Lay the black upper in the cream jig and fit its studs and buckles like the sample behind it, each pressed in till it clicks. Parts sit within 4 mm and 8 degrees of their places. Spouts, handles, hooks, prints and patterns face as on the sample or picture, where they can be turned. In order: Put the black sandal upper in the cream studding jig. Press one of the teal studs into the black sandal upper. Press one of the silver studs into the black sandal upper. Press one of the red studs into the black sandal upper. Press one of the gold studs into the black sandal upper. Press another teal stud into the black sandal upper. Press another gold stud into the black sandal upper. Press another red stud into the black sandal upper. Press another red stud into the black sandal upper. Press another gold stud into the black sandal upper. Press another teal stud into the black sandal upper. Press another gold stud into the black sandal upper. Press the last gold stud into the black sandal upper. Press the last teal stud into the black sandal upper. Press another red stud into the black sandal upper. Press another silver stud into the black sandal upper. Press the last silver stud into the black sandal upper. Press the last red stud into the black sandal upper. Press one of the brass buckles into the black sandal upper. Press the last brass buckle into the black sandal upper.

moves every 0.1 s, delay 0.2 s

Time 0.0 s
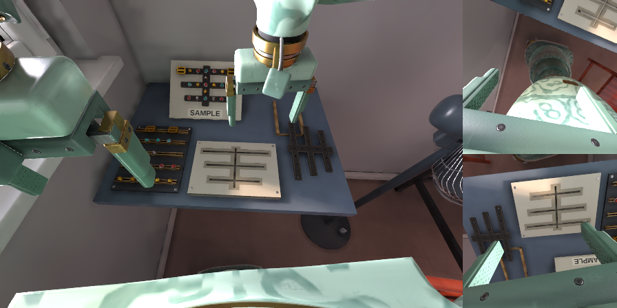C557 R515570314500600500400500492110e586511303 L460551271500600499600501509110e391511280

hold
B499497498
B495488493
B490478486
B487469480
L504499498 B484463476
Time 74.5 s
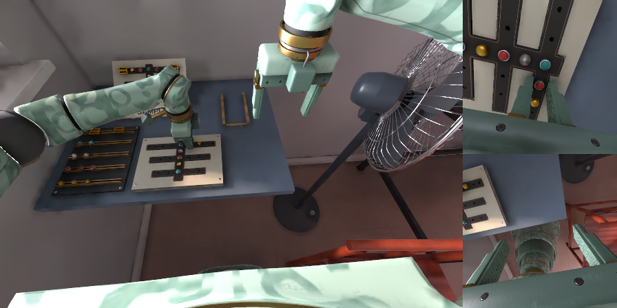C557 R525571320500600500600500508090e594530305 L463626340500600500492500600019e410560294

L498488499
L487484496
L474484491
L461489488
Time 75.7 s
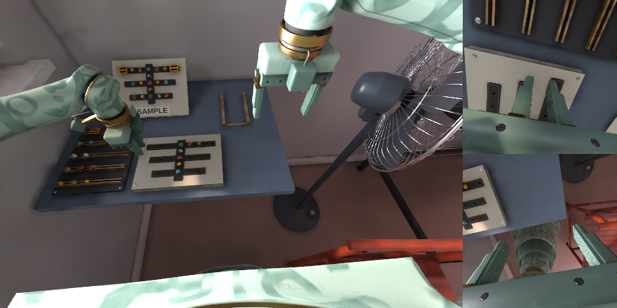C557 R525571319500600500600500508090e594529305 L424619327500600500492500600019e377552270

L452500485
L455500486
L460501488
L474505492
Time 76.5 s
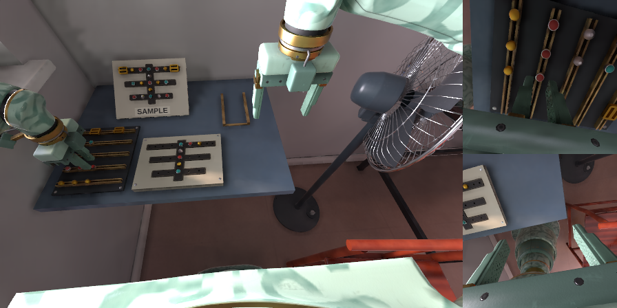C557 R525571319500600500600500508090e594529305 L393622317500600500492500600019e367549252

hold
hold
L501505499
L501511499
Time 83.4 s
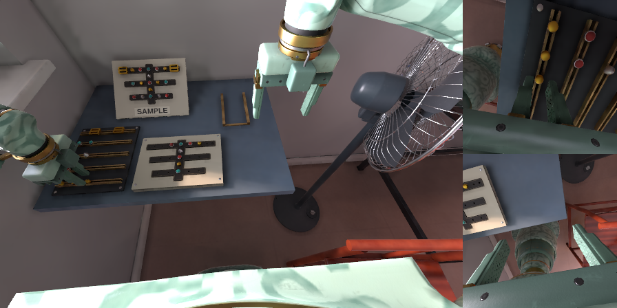C557 R525571319500600500600500508090e594529305 L394622305500600500492500600019e364547243

L501505499
L501511499
L500510499
L500505499
L500502500
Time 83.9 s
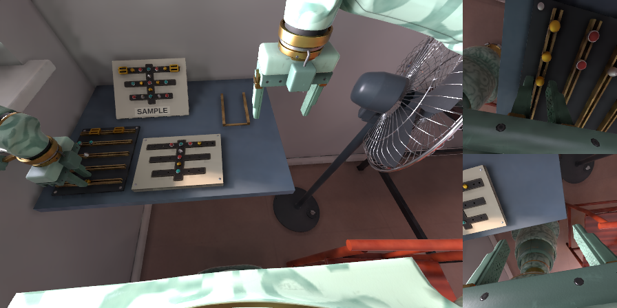C557 R525571319501600500600500508090e594529305 L394625305500600500492500600019e364548243

hold
hold
L500499499500500500481
hold
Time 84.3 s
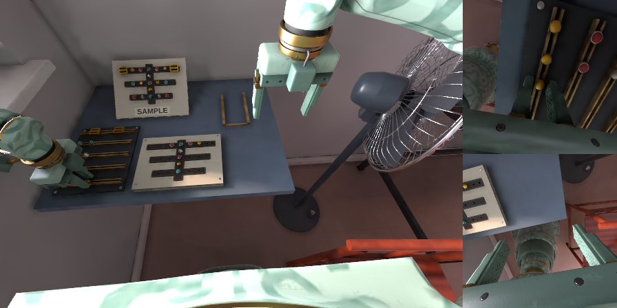C557 R525571319500600500600500508090e594529305 L394626305500600500492500600019e364548244

hold
hold
L500498500
L500492500
L503486501
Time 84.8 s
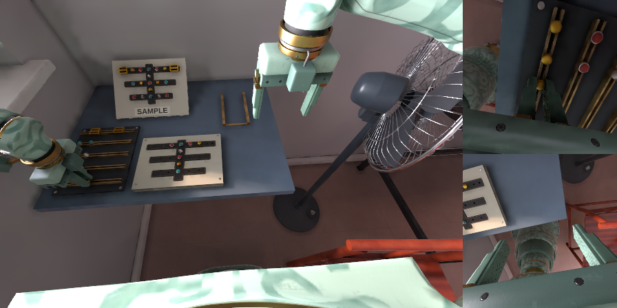C557 R525571319501600500600500508090e594529305 L394626305500600500492500600010e364548243

L514483508
L527483517
L538489525
L544496530
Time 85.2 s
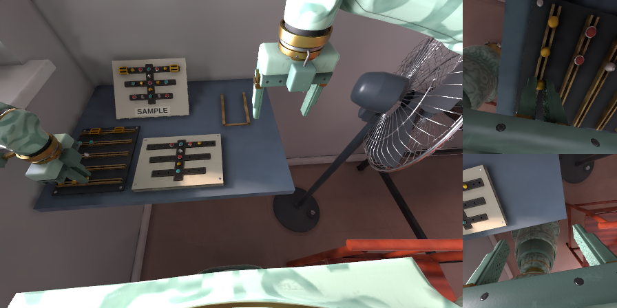C557 R525571320501600500600499508090e594529305 L398620308500600500492500600010e366548248

L546499531
L546499530
L546499530500500499500
L546500530
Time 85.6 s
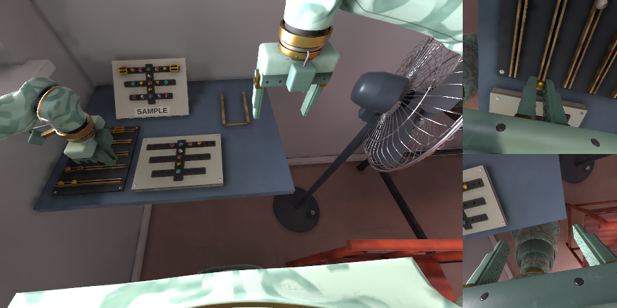C557 R525571319501600500600499508090e594529305 L417618321499600500492500600010e375552267

L544501528
L539503525
L525508516
L510512507
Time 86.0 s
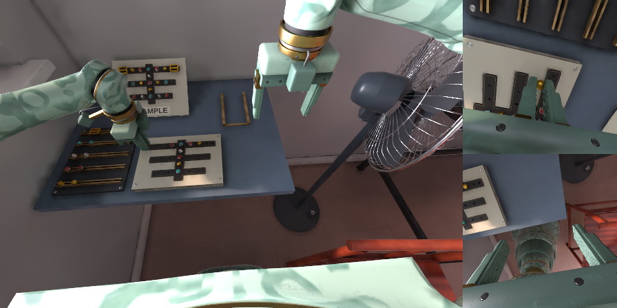C557 R525571319501600500600499508090e593529305 L436618334500600499492501600010e390554283

L502509501
hold
hold
hold
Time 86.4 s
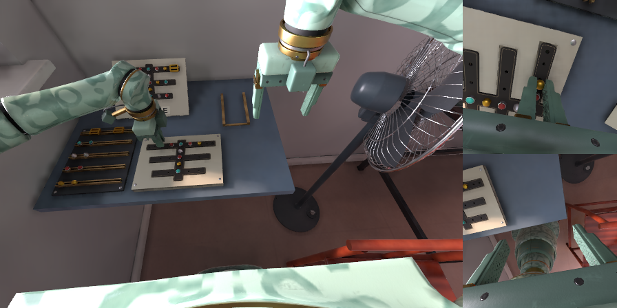C557 R525571319501600500600499508090e594529305 L441622337500600500492500600010e394556285

L499502500
L499505500
L500506499
L500507499
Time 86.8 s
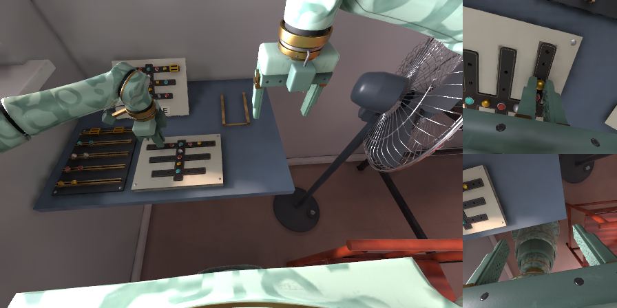C557 R525571319500600500600500508090e594529305 L441623337500600500492500600010e394557285

L500510500
L500513500
L500513500
hold
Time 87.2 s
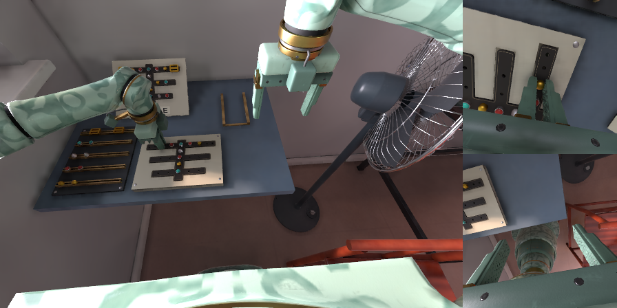C557 R525571320500600500600500508090e593529305 L441626338500600500492500600010e394558285

hold
hold
L499507499
L499502499500500500510
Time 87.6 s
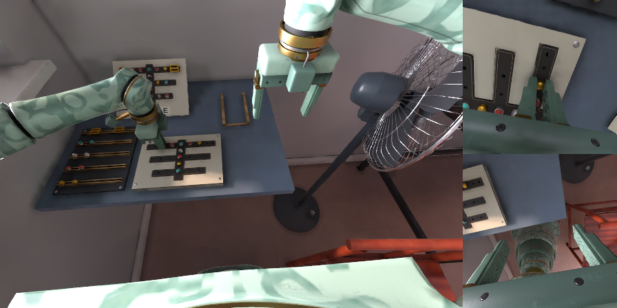C557 R525571320500600500600500508090e593530305 L441626338500600500492500600010e394558286

L500501499500500500509
L500499500
hold
L500498500
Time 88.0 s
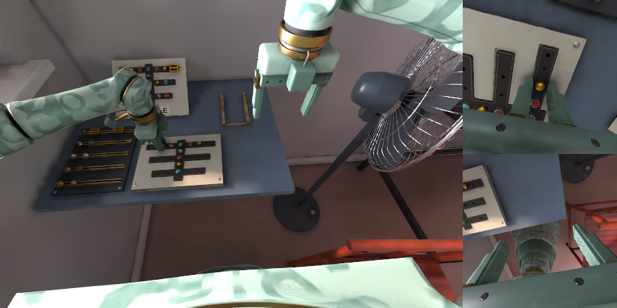C557 R525571319500600500600500508090e594529305 L441626337500600500492500600019e394558285

L500494500
L498488500
L488484500
L475485501
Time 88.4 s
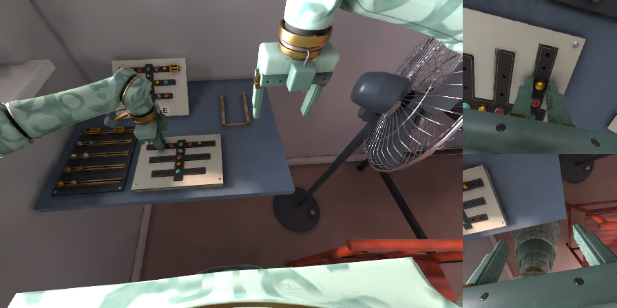C557 R525571319500600500600500508090e594529305 L441625337500600500492500600019e393557285

L463490502
L454497502500500502500
L451500502499500503500
L451500503499500504500
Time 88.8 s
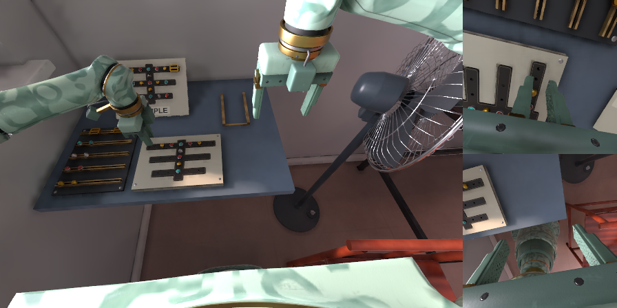C557 R525571319500600500600500508090e594529305 L428619338500600501492499600019e386552279

L451499503500500504500
L451500502500500504500
L450500502500500504500
L451500502500500504500
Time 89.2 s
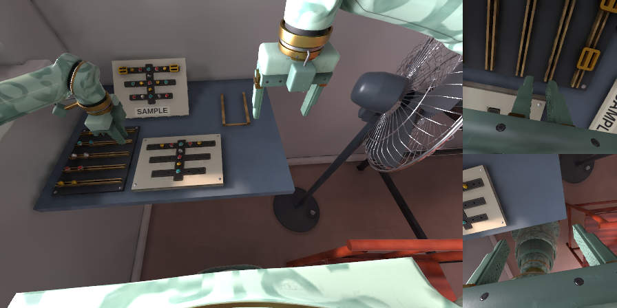C557 R525571319500600500600500508090e594529305 L406619339495600499492500600019e380550274

L455500502500500504500
L461501502500500504500
L475505501500500503500
L488508500500500503500
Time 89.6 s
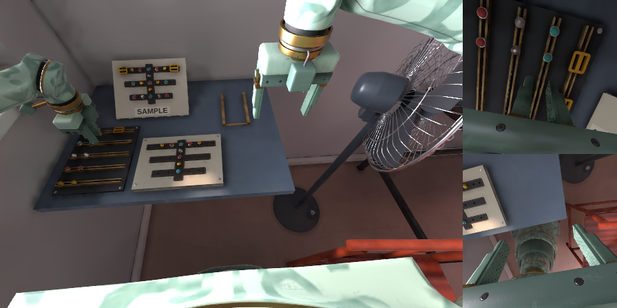C557 R525571319500600500600500508090e594529305 L386619340489599499492500600019e378548271

L497506500
hold
hold
hold
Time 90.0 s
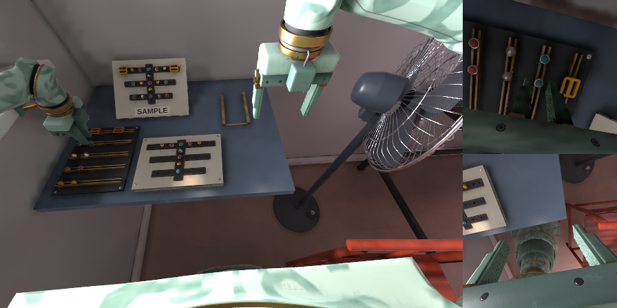C557 R525571319500600500600500508090e594529305 L381622340486599499492500600019e378549272

L500505499
L499510499
L500510499
L500506499
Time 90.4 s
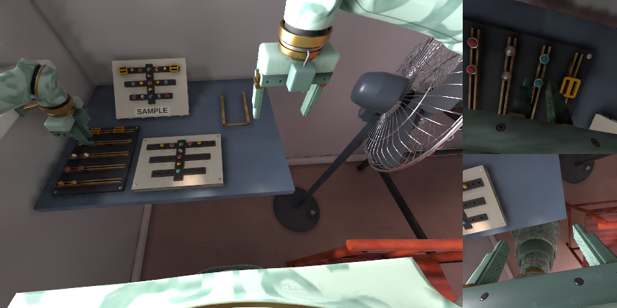C557 R525571319500600500600500508090e594529305 L380623340486599499492500600019e378550272

hold
hold
L500499500500500500481
hold
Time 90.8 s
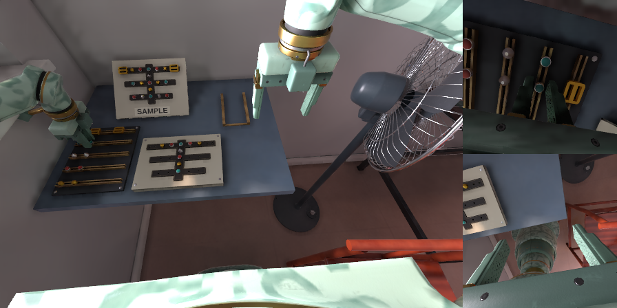C557 R525571319500600500600500508090e594529305 L380626340486599499492500600019e379551272

hold
hold
L500499499
L500493499
L503486499
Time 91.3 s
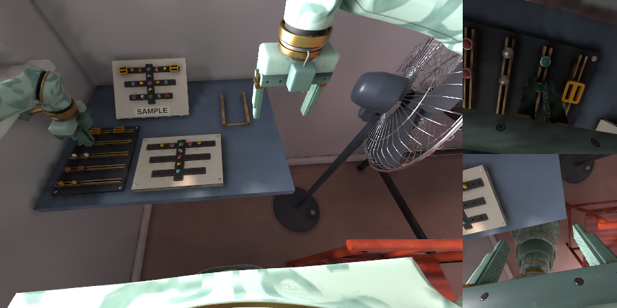C557 R525571319500600500600500508090e594529305 L380625340486599499492500600011e379551272

L516482497
L530482495
L543488493e503500504
L551496492
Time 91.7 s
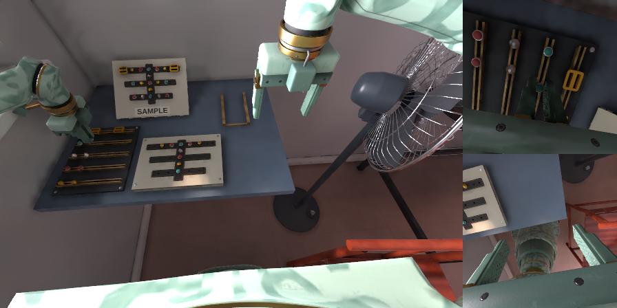C557 R525571319501600500600499508090e594529305 L387619339486599499492500600011e378548272

L554500491
L554500491
L554499491
L554499491
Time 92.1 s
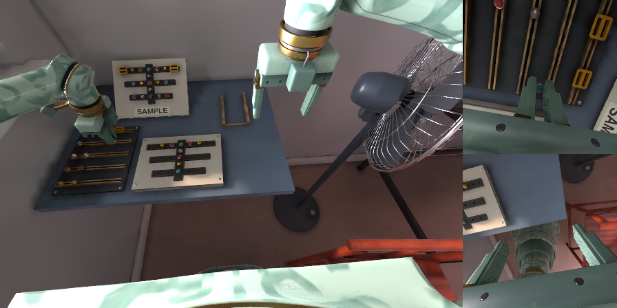C557 R525571319501600500600499508090e594529305 L410618336486599499492500600011e382550276

L554500492
L554500492
L554499491
L554499491
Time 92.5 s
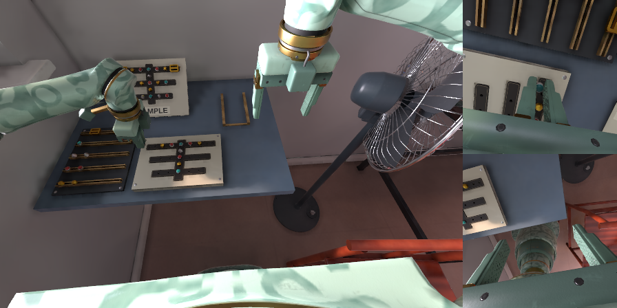C557 R525571319501600500600499508090e594529305 L434618332486599499492500600011e391551284

L553499491
L553500491e534509517
L550501492
L544504493500500499500
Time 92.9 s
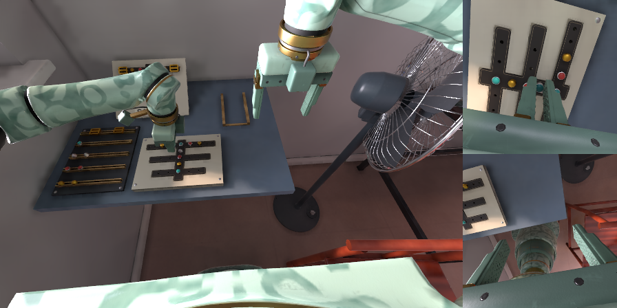C557 R525571319501600500600499508090e594529305 L458618329485599499492500600011e405554293

L529509495
L513511498
L503507500
hold
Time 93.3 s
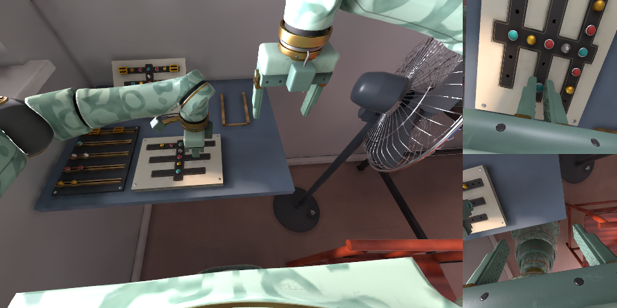C557 R525571319500600500600500508090e593529305 L471621328486599499492500600011e415557296

L499500499
hold
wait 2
L499502500
L499505501
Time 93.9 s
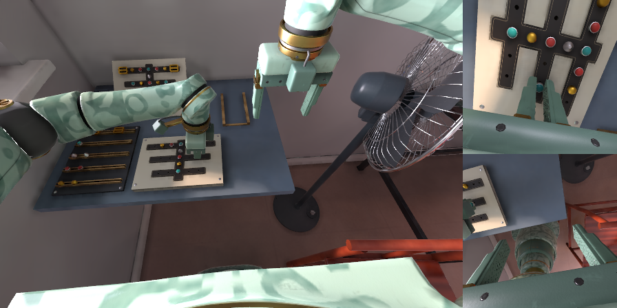C557 R525571319500600500600500508090e594529305 L471622327486599499492500600011e415558296

L499506501
L500506500
L500510500
L500513500
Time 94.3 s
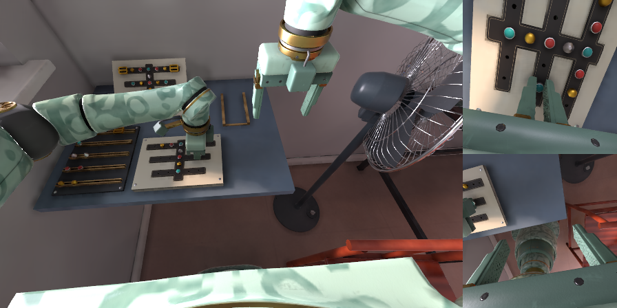C557 R525571319500600500600500508090e594529305 L471625328486599499492500600011e415559296

L500513499
L499512499499500500500
hold
hold
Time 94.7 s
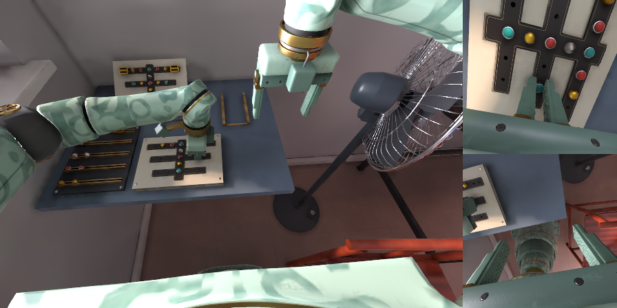C557 R525571320500600500600500508090e594530305 L471626328486599500492499600011e416560296

L499506499
L499502499500500500510
L500500499500500500508
hold
hold
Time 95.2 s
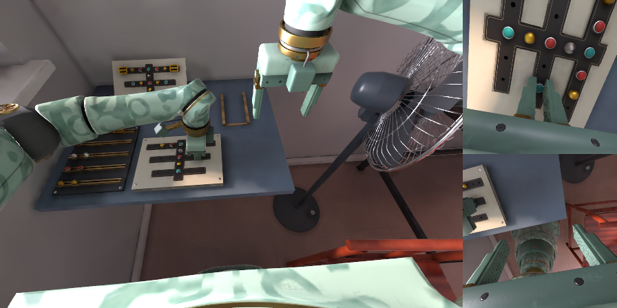C557 R525571319500600500600500508090e594529305 L471625328487599499492500600021e415559296

L499499500
L499494500
L497487499
L485483495
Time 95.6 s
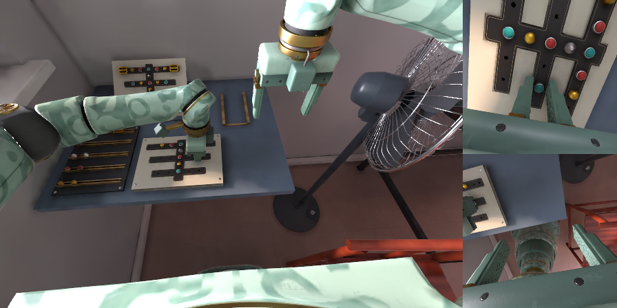C557 R525571319500600500600500508090e594529305 L471625328486599499492500600019e415559296

L471485492500500500503
L459491489e463495484
L451497487e458497478
L449500487500500501500e458496474
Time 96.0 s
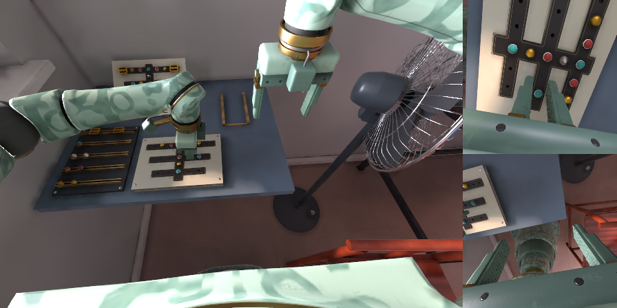C557 R525571319500600500600500508090e594529305 L462619325487599499492499600022e404555292

L449500487e460495472
L449500487
L448500486
L448499487
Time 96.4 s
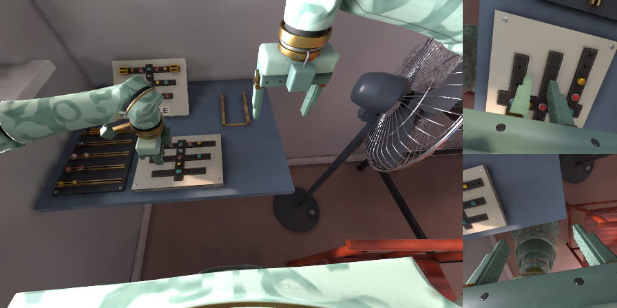C557 R525571320500600500600500508090e594530305 L440619319486599500492499600022e385553279

L449500487
L449500487
L449500486
L449500486
